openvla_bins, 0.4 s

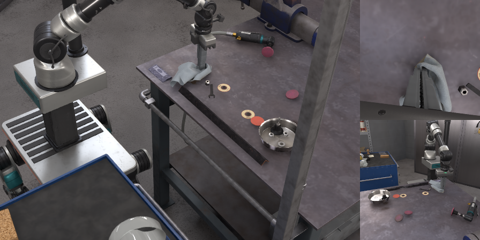R 87 -221 2176, -1 74 67, 45 60 -66, 3. Camera 2162, 1 -74 -67

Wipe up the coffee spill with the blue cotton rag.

149 110 148 128 128 128 11
